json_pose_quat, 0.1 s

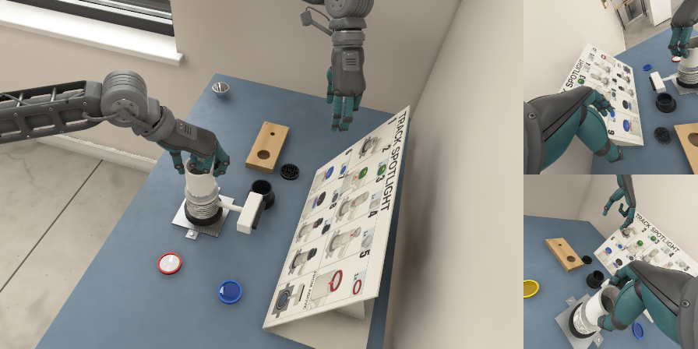R 512 -122 151, 0 1 -100, 81 59 0, 51, tips 16 13 124, 25 79 126, 6 80 126, -10 43 56. L 678 136 202, -2 3 -100, -62 79 3, 71, tips 15 -4 125, 23 -90 126, 6 -90 126, -10 -40 66. Base. Camera 893 -536 788, -32 56 -76, 84 54 4
{"right": {"position": [0.512, -0.122, 0.151], "rotation": [0.002, -0.452, -0.892, -0.003], "gripper": 0.051, "thumb": [0.016, 0.013, 0.124], "index": [0.025, 0.079, 0.126], "middle": [0.006, 0.080, 0.126], "ring": [-0.010, 0.043, 0.056]}, "left": {"position": [0.678, 0.136, 0.202], "rotation": [0.007, 0.326, -0.945, -0.016], "gripper": 0.071, "thumb": [0.015, -0.004, 0.125], "index": [0.023, -0.090, 0.126], "middle": [0.006, -0.090, 0.126], "ring": [-0.010, -0.040, 0.066]}, "base": [0.000, 0.000, 0.000]}

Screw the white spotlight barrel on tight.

{"right": {"position": [0.512, -0.125, 0.152], "rotation": [-0.003, -0.643, -0.766, -0.003], "gripper": 0.036, "thumb": [0.018, 0.039, 0.120], "index": [0.023, 0.064, 0.124], "middle": [0.006, 0.064, 0.121]}, "left": {"position": [0.678, 0.135, 0.202], "thumb": [0.015, -0.005, 0.125], "index": [0.024, -0.090, 0.126], "middle": [0.007, -0.091, 0.126]}}
